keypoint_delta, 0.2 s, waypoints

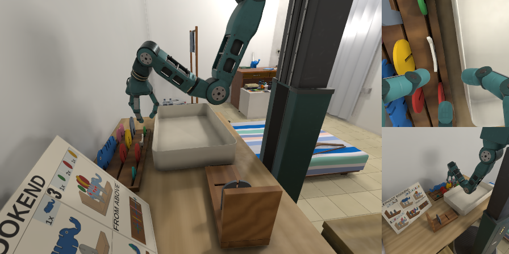R -196 249 645, 0 100 1, 85 1 -53, 44, tips 0 -30 153, 27 15 152, -26 15 152. Base. Camera 404, -1 42 91, 100 2 0

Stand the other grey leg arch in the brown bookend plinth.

R412504598515500512481500488i500500500m499500500 B500500500
